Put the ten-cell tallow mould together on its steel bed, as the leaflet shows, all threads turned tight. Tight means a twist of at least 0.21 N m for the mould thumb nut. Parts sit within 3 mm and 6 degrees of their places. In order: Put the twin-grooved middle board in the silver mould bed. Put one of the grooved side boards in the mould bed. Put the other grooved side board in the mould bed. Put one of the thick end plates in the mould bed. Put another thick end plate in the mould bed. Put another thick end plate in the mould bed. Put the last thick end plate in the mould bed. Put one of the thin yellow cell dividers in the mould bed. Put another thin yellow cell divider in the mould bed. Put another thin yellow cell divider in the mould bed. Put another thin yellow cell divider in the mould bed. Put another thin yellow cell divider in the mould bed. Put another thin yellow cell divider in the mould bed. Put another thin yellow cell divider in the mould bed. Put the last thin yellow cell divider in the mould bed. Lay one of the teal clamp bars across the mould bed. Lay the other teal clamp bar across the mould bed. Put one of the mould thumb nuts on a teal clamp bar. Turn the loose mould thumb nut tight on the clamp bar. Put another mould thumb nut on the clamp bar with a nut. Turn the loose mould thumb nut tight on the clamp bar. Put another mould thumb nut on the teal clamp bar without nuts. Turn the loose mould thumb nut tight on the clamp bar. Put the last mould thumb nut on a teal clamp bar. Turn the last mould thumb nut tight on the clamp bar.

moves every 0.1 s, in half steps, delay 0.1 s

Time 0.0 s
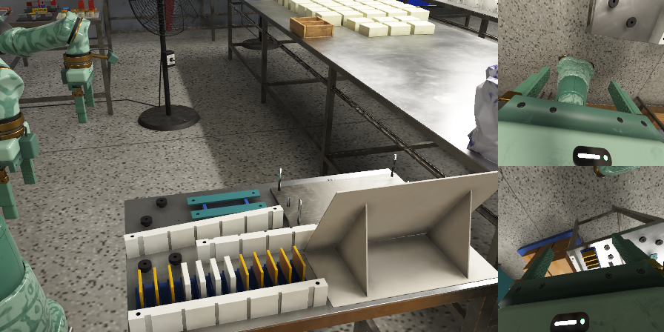C529 R393625434500600499488501599110e328553407 L390629549500600501512501401110e326586580

hold
Le505498510
Le512496523
R499498502 Le515496529
R499498502 L499498502
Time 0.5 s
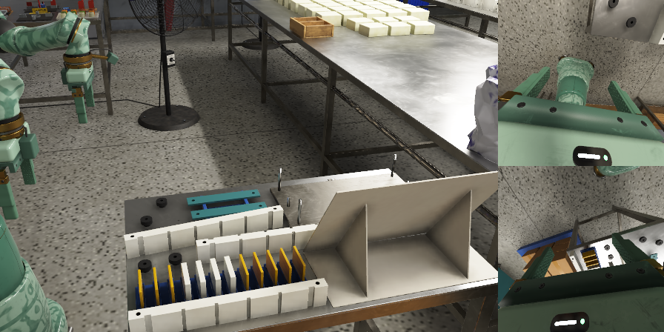C529 R393626434500600500488500599110e328553407 L390629548500600501512501401110e328585583

hold
hold
hold
B500505500
B499515502
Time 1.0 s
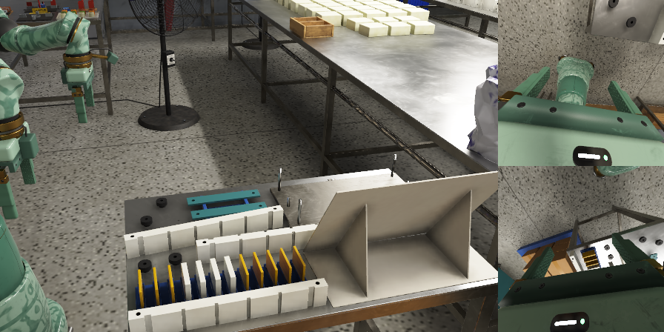C529 R393625434500600499488501599110e328553407 L390629548500600501512501401110e329585585

B497526503
B496536504
B496541505
B496542504
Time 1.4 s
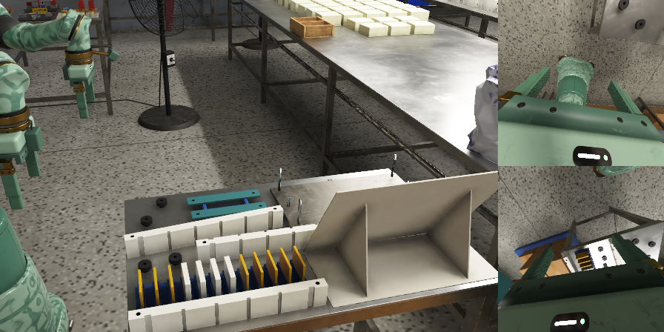C529 R391626446500600500487500599110e327553418 L388629560500600501513501401110e326585596

B496538504
B497529503
B498517502
B500506501
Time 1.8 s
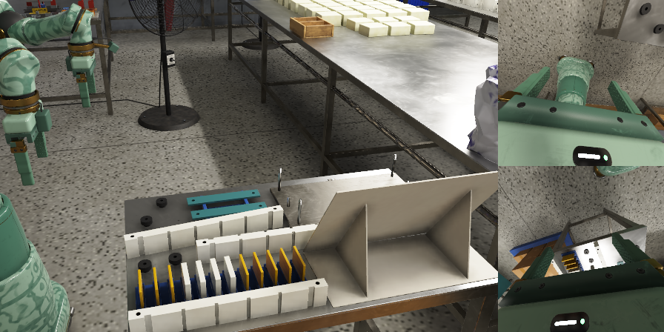C529 R388625464500600499486501599110e325553434 L384629578500600501514501401110e322585612

B503502500
B505504501
B508507502
B511509502
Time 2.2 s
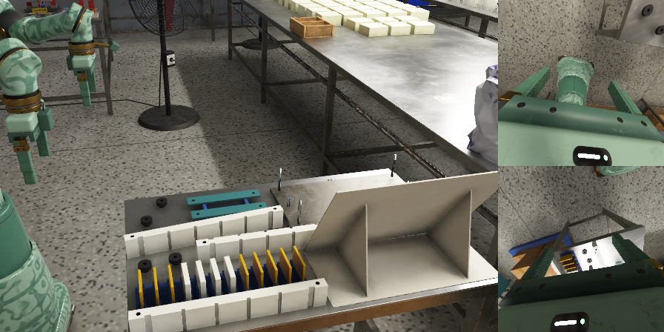C529 R389626465500600500486500599110e326553437 L384629579500600501514501401110e322585614

B514511502
B516513502
B519514503
B521516503
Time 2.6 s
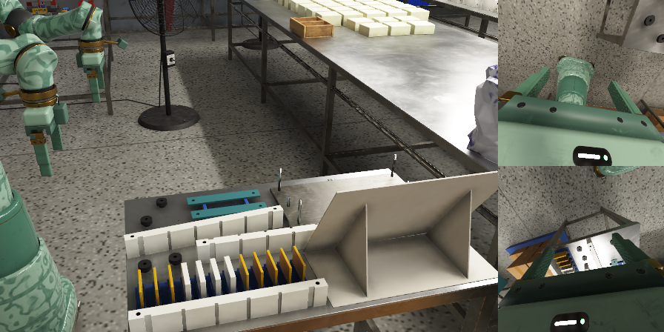C529 R395625472500600499485501599110e332553443 L389629586500600501515501401110e327585620

B523519504
B525520504
B527521504
B528523505
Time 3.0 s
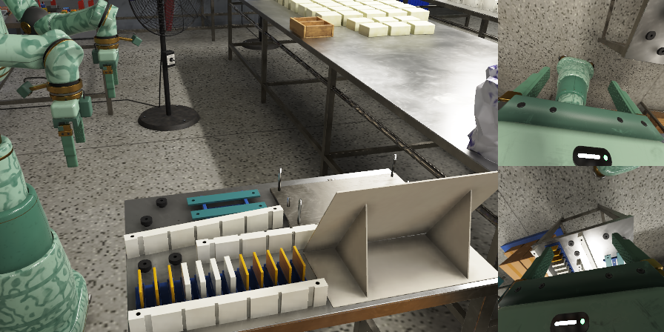C529 R405625483500600499484501599110e342553453 L398629597500600501516501401110e335585630

B529524505
B530524504
B531524505
B531525505
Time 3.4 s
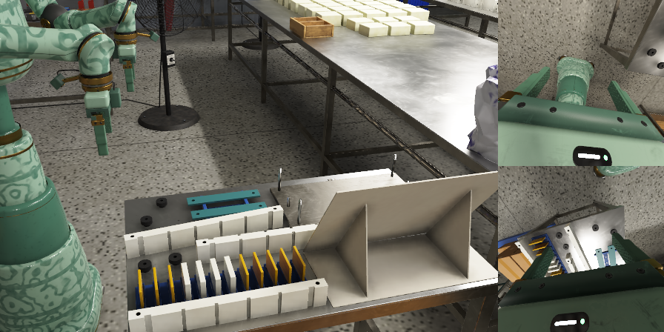C529 R417625497500600499482501598110e355553466 L409629610500600501518501402110e345585643

B531525505
B531525505
B530524505
B529523504
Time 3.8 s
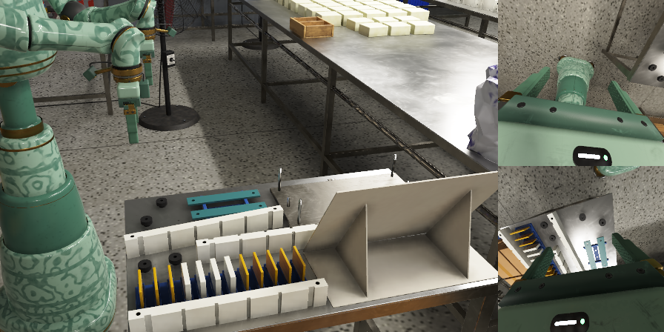C529 R431625512500600499481501598110e368553480 L420629625500600501519501402110e356585657

B528523504
B527522504
B525520504
B523519504
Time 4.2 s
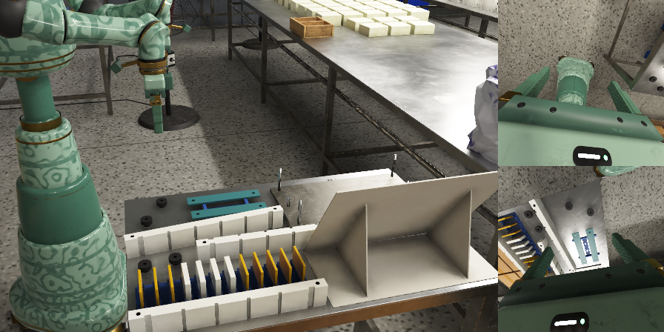C529 R442625526500600499480501598110e380553493 L430629639500600501520501402110e366585670

B521517504
B519515503
B517513503
B514511502
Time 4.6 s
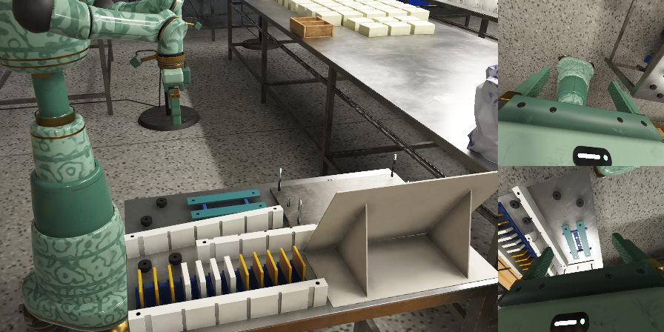C529 R451625537500600499478501598110e389553503 L438629650500600501522501402110e373585680

B511509502
B509507502
B506505501
hold
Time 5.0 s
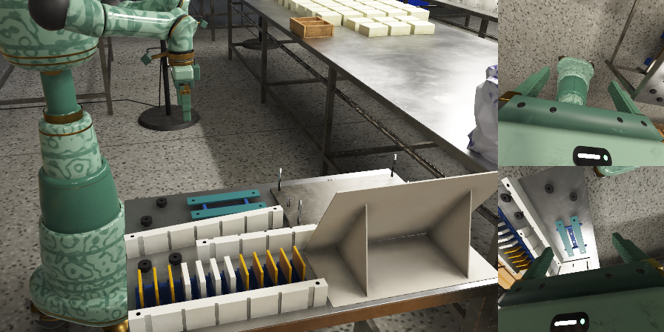C529 R456625543500600499478501597110e394553509 L442629656500600501522501403110e377585685

hold
hold
hold
B502499500
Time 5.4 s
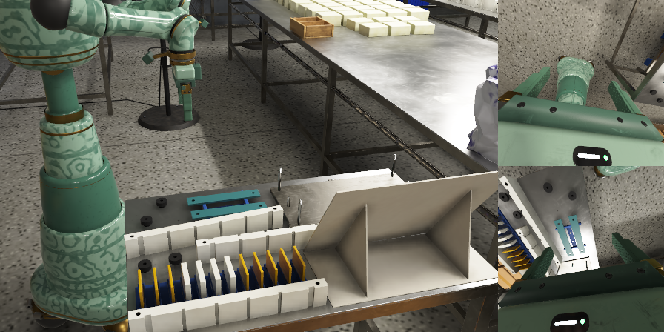C529 R456625543500600500478500597110e395553509 L442629656500600501522501403110e377585686

B505499500
B507498500
B510496500
B513496501
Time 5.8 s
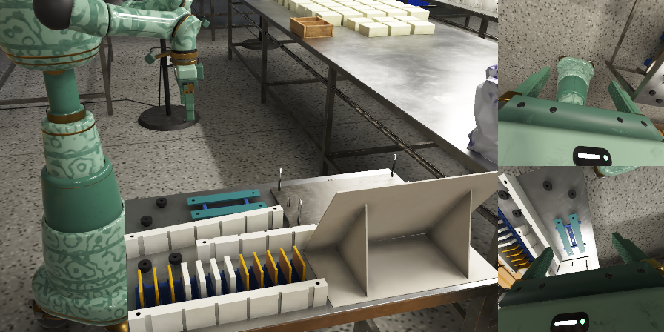C529 R458625543500600499478501597110e397553509 L444629656500600501522501403110e379585686

B515495501
B517494500
B520494500
B523493501
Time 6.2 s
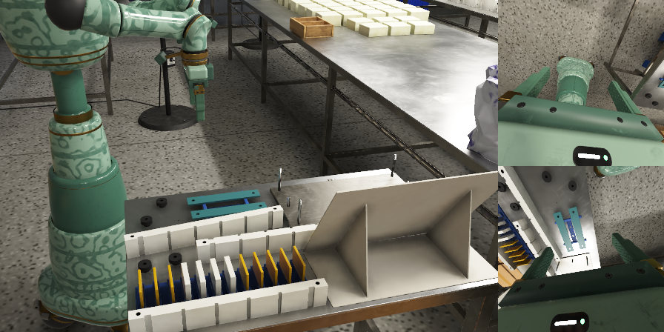C529 R465625543500600499478501597110e404553509 L451629656500600501522501403110e386585685

B524492501
B525492500
B527491500
B529490501
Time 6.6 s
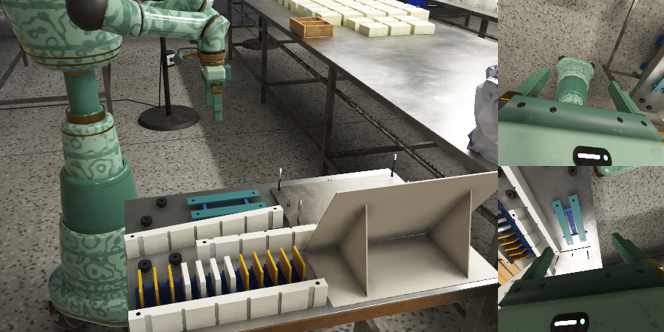C529 R476625542500600499477501597110e415553508 L462629655500600501523501403110e397585685

B530490501
B530491501
B531490501
B531490501
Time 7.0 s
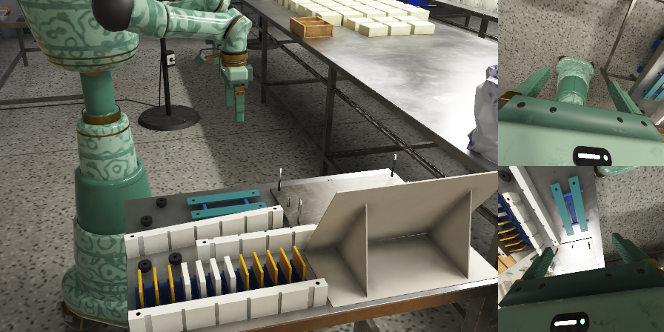C529 R491626541500600500477500597110e429553507 L476629654500600501523501403110e411585683

B531490500
B531490500
B530490501
B529491501
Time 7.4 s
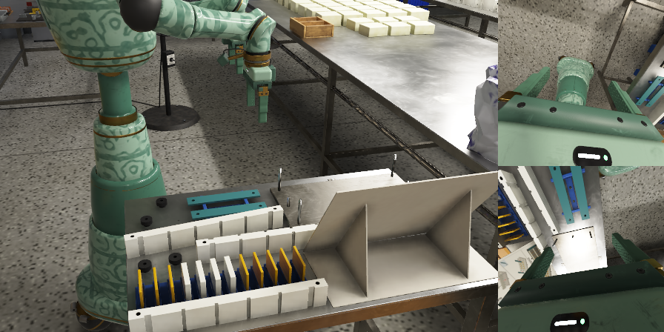C529 R505625540500600499477501597110e444553506 L490629653500600501523501403110e425585682

B528491501
B527491501
B525492500
B524492500
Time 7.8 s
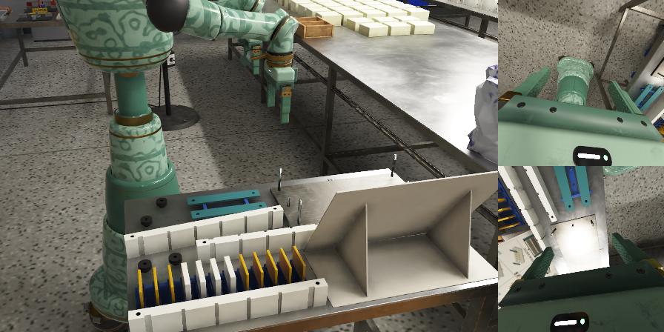C529 R518625539500600499477501597110e457553505 L503629652500600501523501403110e438585681

B522493501
B519494501
B517494500
B515495500
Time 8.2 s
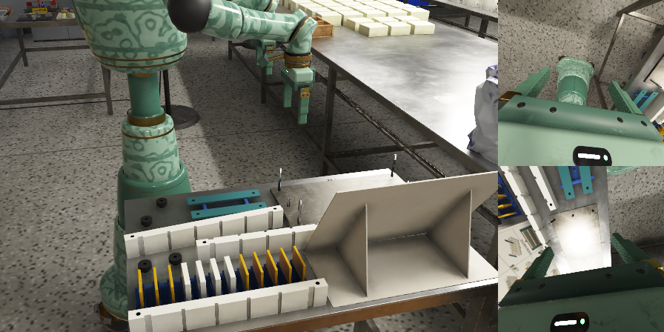C529 R529626539500600499477500597110e468553504 L513629652499600501523501403110e448585681

B512496500
B510497500
B507498501
B504499501
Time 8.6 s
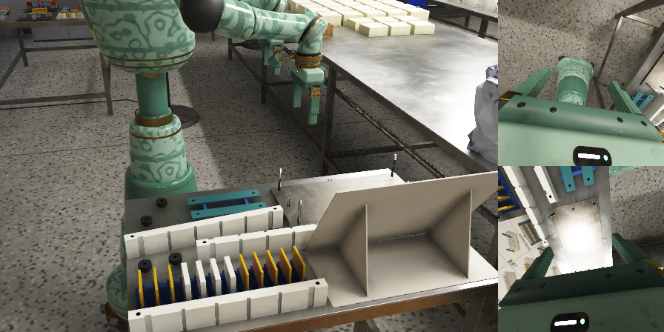C529 R535626538500600500477500597110e474553504 L519629651500600501523501403110e454585680

hold
hold
hold
R504490493
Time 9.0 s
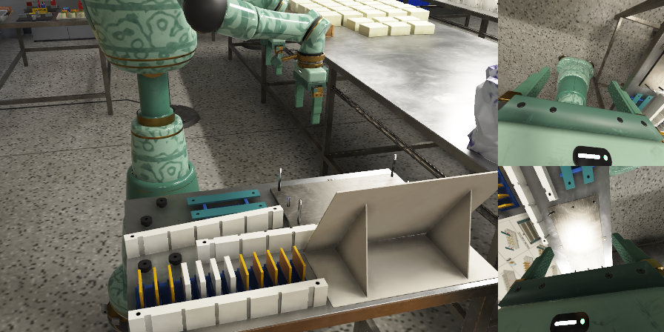C529 R536625538500600499476501597110e475553504 L520629651500600501524501403110e455585680

R519462472497502500500
R538418440496504502500e508472491
R546376415497504503500e509460487
R539352407500502503500e509450484
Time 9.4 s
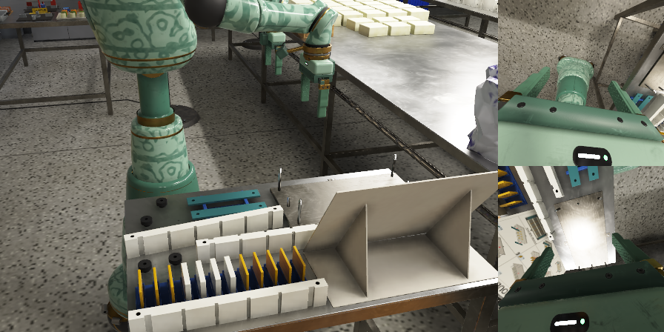C529 R540616532500600498478502598110e476549502 L520629651500600501524501403110e455585680

R527352416503498500500e504454485
R513380435504496498500e499466489
R505430463e500480494
R502472486e501492498
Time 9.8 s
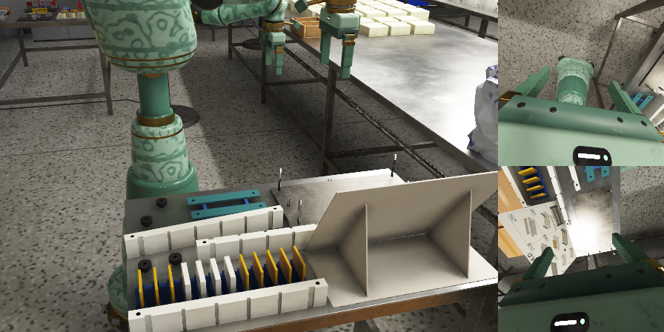C529 R547586514500600500477500597110e477540499 L520629651500600501524501403110e455585680

hold
R500500500
hold
hold
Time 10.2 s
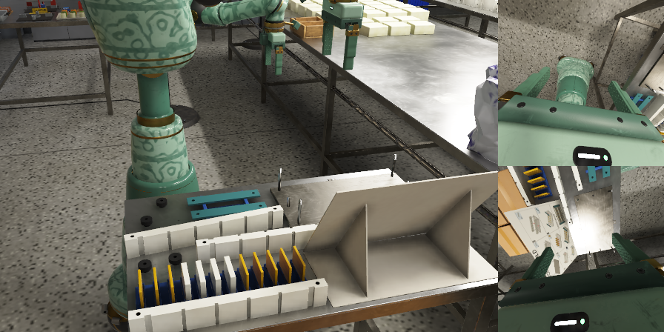C529 R547583512500600500477500597110e477539499 L520629651500600501524501403110e455585680

R499504502 L500504500
R499512502e498502496 L500512500e500510500
R500518500e497508495 L499518502e500522500
R500524500e498516496 L499524502e500530500
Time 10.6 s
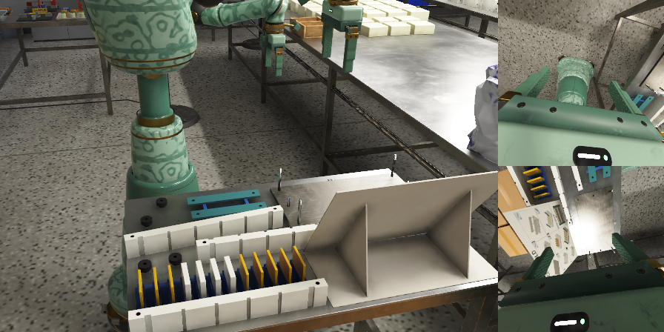C529 R547585512500600500477500597110e477539499 L520631651500600501524501403110e455586680

R500530500e498524496 L500532500e500534500
R498538499e498530496 L500538500e500540500
R500544500e498534496 L500544500e500542500
R499550502e497536497 L500550500e500542503
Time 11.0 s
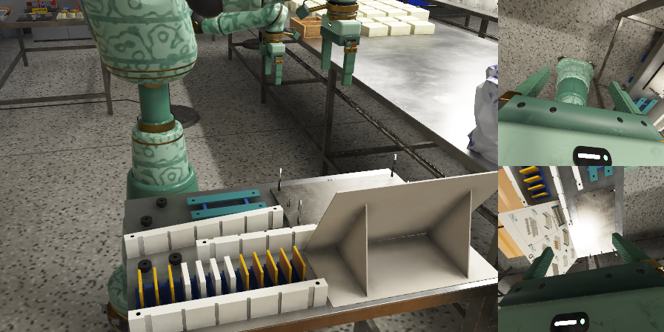C529 R547593512500600500477500597110e477544498 L520639651500600501524501403110e455594680

R500546500e497536497 L499548502e500542503
R500540500e500534497 L499540502e500542500
R499536502e500534497 L498538499e500542500
R499538502e500536497 L498538499e500542500
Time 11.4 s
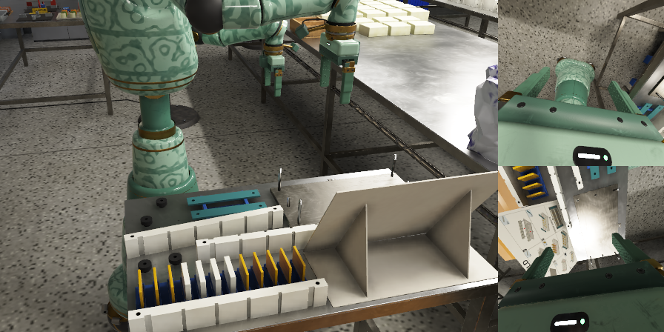C529 R547603512500600500477500597110e477552497 L520649651500600501524501403110e455603681

R500540500e500536497 L499540502e500542500
R500542500e500534497 L500542500e500542500
R498538499e500534497 L500538500e501542498
R498538499e500536497 L500538500e502542501
